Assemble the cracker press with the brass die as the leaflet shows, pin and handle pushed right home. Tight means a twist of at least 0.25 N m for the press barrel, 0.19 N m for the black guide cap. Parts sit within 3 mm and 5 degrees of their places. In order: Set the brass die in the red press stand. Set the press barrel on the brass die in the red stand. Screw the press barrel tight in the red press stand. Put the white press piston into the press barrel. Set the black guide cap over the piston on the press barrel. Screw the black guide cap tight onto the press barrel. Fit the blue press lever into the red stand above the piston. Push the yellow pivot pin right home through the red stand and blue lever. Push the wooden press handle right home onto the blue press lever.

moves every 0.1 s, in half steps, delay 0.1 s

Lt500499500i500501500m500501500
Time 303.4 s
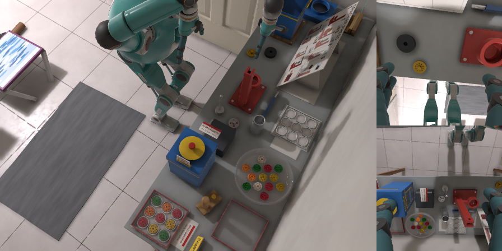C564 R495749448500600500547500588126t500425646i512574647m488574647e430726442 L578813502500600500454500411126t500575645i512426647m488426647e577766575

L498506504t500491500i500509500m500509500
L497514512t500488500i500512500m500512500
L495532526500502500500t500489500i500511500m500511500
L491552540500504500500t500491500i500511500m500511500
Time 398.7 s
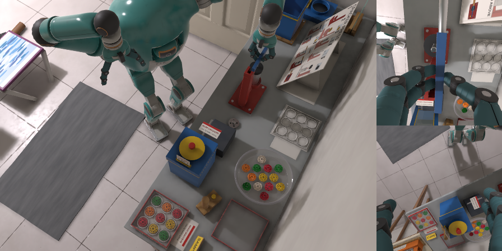C564 R438749422500600500583500556126t500425646i512574647m488574647e377726447 L564784462500600500586500449006t500513645i512489646m488490647e579748531

hold
hold
hold
L498500499
L497504501
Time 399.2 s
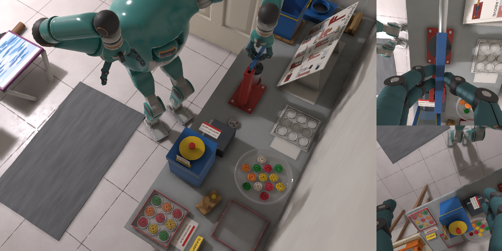C564 R438749422500600500583500556126t500425646i512574647m488574647e377726447 L563785463499600500586501449006t500513645i512489646m488490647e579749532

L497508501500502500500
L497508501
L497508501
L500508500
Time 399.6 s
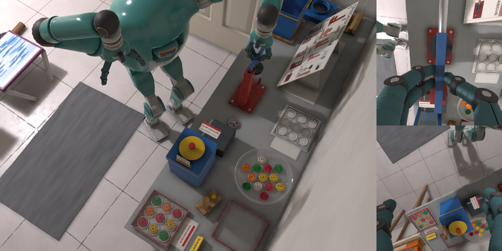C564 R438749422500600500583500556126t500425646i512574647m488574647e377726447 L563786463499600500585501448006t500513645i512489646m488490647e580749532

L500510500
L500510500
L500508500
L502508501
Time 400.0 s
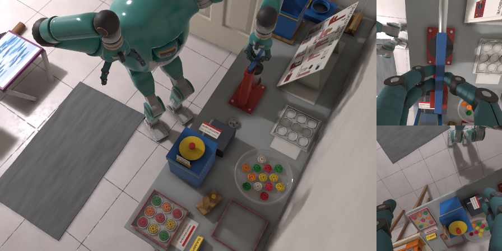C564 R438749422500600500583500556126t500425646i512574647m488574647e377726447 L562788463499600500585501448006t500513645i512489646m488490647e580750533

L502510501
L500510500
L498508499
L498508499
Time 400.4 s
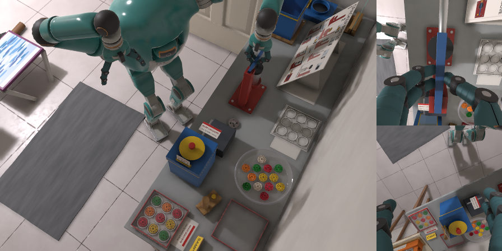C564 R438749422500600500583500556126t500425646i512574647m488574647e377726447 L563791463499600500585501448006t500513645i512489646m488490647e581751533

L500506500
L498504499
L497504497
L497502497
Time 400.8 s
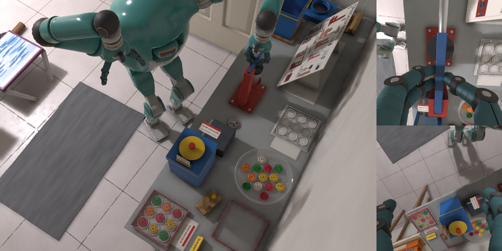C564 R438749422500600500583500556126t500425646i512574647m488574647e377726447 L562793463499600500585501448006t500513645i512489646m488490647e581752533

L498500495
L496498494
L496498494
L500498500
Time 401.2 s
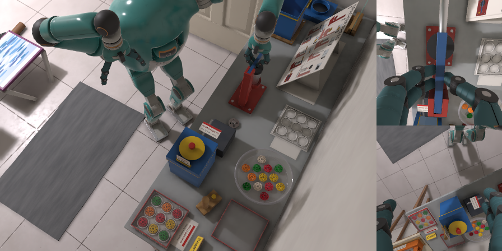C564 R438749422500600500583500556126t500425646i512574647m488574647e377726447 L562793462499600500585501448006t500513645i512489646m488490647e581752532

hold
hold
hold
hold
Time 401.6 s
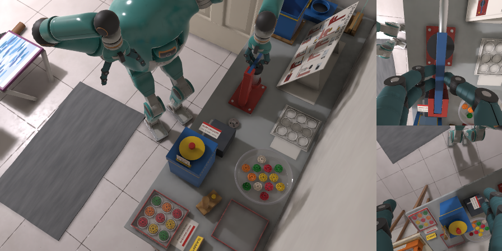C564 R438749422500600500583500556126t500425646i512574647m488574647e377726447 L562793463499600500585501448006t500513645i512489646m488490647e581752532

hold
L497502501
L497508501t500485493i500512495m500513494
Lt500495498i500504498m500504498
Lt500501500i500499500m500499500
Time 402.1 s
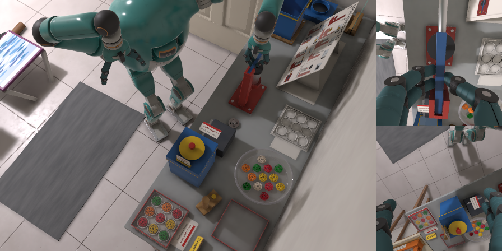C564 R438749422500600500583500556126t500425646i512574647m488574647e377726447 L562794463499600500585500448006t500513645i512489646m488490647e581752532

Lt500502500i500498500m500498500
Lt500503500i500497500m500497500
Lt500504500i500496500m500496500
Lt500506500i500494500m500493500
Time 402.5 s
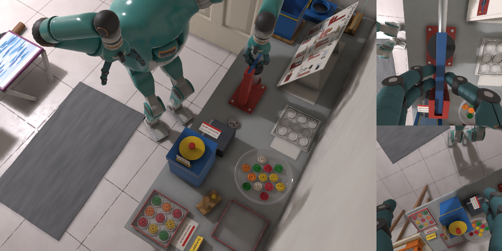C564 R438749422500600500583500556126t500425646i512574647m488574647e377726447 L562794463499600500585501448012t500516645i512487647m488487647e581752532

Lt500503500
Lm500496500
hold
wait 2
L500488500
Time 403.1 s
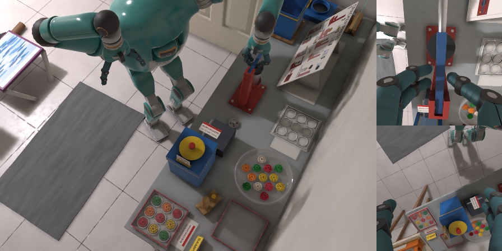C564 R438749422500600500583500556126t500425646i512574647m488574647e377726447 L562794463499600500585501448022t500520645i512481647m488481647e581752532

L500476500
L500460500
L497450497501502498500t500504500i500496500m500496500
L486454487501506498500t500507500i500493500m500493500
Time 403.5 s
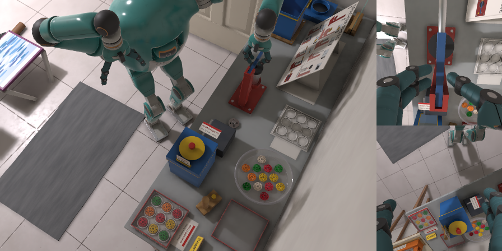C564 R438749422500600500583500556126t500425646i512574647m488574647e377726447 L562791463499600500585501448022t500520645i512481647m488481647e580751532

L471468476500510500500i500493500
L452482461500518500500
L436492447500524500500
L431504445498526499500
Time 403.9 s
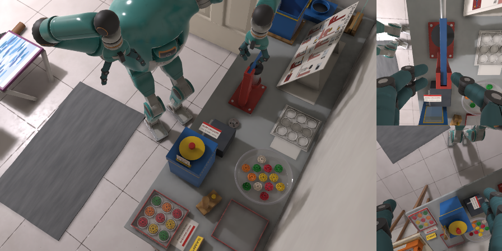C564 R438749422500600500583500556126t500425646i512574647m488574647e377726447 L556782458500600500581500441034t500526645i512475647m488475647e576747524

L434516446498526499500e471496443
L444536455500526500500e476502452
L456550465500524500500e487516461
L471562476500520500500e498524475
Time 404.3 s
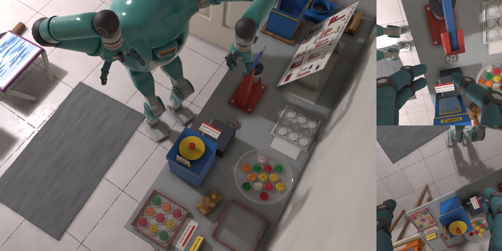C564 R437749422500600500583500556126t500425646i512574647m488574647e377726447 L542785446500600500568500426036t500527645i512474647m488474647e570747512

L482564486499516502500e507528485
L492550494499512502500
L498532499
L500516500498502499500
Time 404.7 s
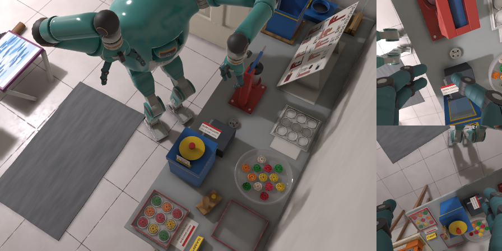C564 R438749422500600500583500556126t500425646i512574647m488574647e377726447 L537798442500600500558500418036t500527645i512474647m488474647e571752507

hold
L500500500500500500500
hold
hold
B500499501
